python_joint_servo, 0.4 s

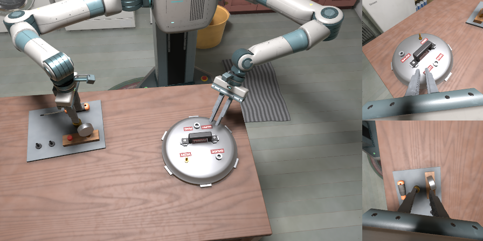R joints 94 76 -81 107 -87 104 -44, 505 -513 132, 0 -4 -100, 97 -25 1, 44. L joints 99 32 -103 119 -116 52 52, 614 -1 83, 41 -44 -80, -73 -69 0, 18. Torso joints 573. Base. Camera 1210 -301 1109, -52 14 -85, 22 97 3
right.servo_j([1.644, 1.321, -1.408, 1.868, -1.524, 1.812, -0.767])
right.gripper.move(0.044)
left.servo_j([1.725, 0.562, -1.799, 2.078, -2.031, 0.915, 0.899])
left.gripper.move(0.018)
torso.move(0.573)
base.move(0.000, 0.000, 0.000)

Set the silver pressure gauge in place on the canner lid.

right.servo_j([1.641, 1.250, -1.432, 1.773, -1.509, 1.767, -1.256])
left.servo_j([1.726, 0.562, -1.799, 2.078, -2.030, 0.915, 0.899])
